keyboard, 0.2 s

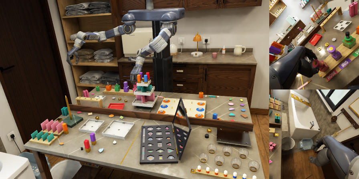R -559 481 1740, -1 100 -1, -87 -1 -50, 26, tips 15 26 124, 23 67 126, 6 67 125, -10 40 66, -22 39 60. L -54 639 1584, 0 100 -5, 51 5 86, 23, tips 15 -26 124, 24 -65 125, 6 -63 125, -10 -43 56, -22 -42 51. Base. Camera 752, -4 40 91, 100 9 0

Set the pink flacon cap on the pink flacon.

L> f1 x15
